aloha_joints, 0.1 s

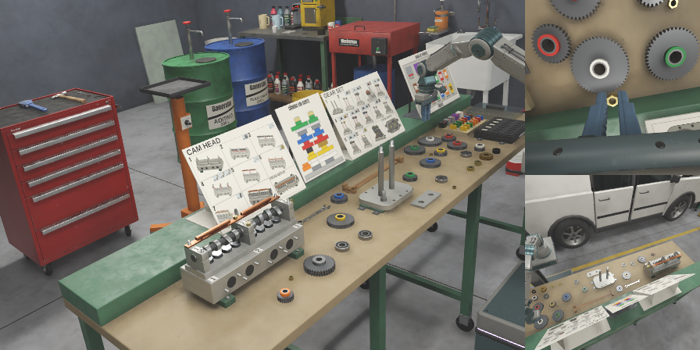R joints 86 55 -27 71 26 60 -19, -56 -625 124, 0 0 -100, 99 -12 0, 12. Torso joints 570. Base. Camera 2083 468 906, -64 -65 -40, -68 73 -9
[1.496, 0.956, -0.475, 1.241, 0.447, 1.049, -0.332, 0.11, 0.570, 0.000, 0.000, 0.000]

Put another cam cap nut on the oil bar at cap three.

[1.424, 0.877, -0.387, 1.321, 0.350, 1.013, -0.618, 0.00, 0.570, 0.000, 0.000, -0.001]
